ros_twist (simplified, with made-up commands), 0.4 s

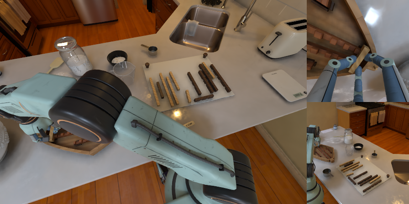R 337 586 52, 2 18 -98, 3 98 18, 24, tips 0 -12 148, 20 13 147, -20 13 147. Base. Camera 37 190 596, 49 -15 -86, -30 -96 0

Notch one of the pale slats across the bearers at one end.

twist: {linear: {x: 0.001, y: 0.000, z: -0.004}, angular: {x: 0.00, y: 0.00, z: 0.00}}
gripper: {position: 0.009}
thumb: {thumb_x: 0.000, thumb_y: -0.022, thumb_z: 0.005}
index: {index_x: 0.009, index_y: 0.018, index_z: 0.002}
middle: {middle_x: -0.010, middle_y: 0.017, middle_z: 0.003}
cmd_vel: {linear: {x: 0.000, y: 0.000}, angular: {z: 0.000}}
